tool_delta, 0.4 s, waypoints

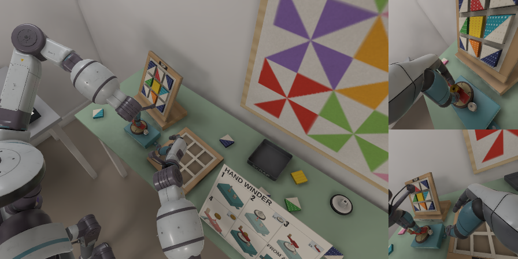R -145 922 587, -53 57 63, 77 0 64, 27, tips 22 25 153, 22 91 155, 9 55 93. L -314 994 770, 0 100 1, 45 0 -90, 14, tips 22 -35 153, 23 -83 154, 9 -56 78. Base. Camera 1099, -2 81 58, 100 2 0

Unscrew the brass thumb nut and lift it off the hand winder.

R500500500500500500501t500500500i500501500m500500499 L499499498500500585504t501503500i500497500m500501504 B500500500
